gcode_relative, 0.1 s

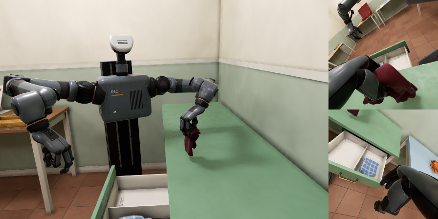R 524 -357 976, -15 -20 -97, 58 77 -25, 44, tips 17 17 124, 26 77 125, 6 77 125, -13 40 66. L 436 208 958, 0 1 -100, -4 100 1, 18, tips 17 -28 124, 25 -62 125, 6 -62 125, -13 -40 65. Base. Camera 1282 -277 1338, -89 38 -26, 40 92 -4

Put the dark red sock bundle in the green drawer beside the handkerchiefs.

T1 G91 G1 X0.0 Y0.0 Z0.0 A0.0 B0.0 C0.0 S43.9
T2 G91 G1 X2.9 Y-23.9 Z-0.1 A-0.2 B0.0 C-1.0 S14.4
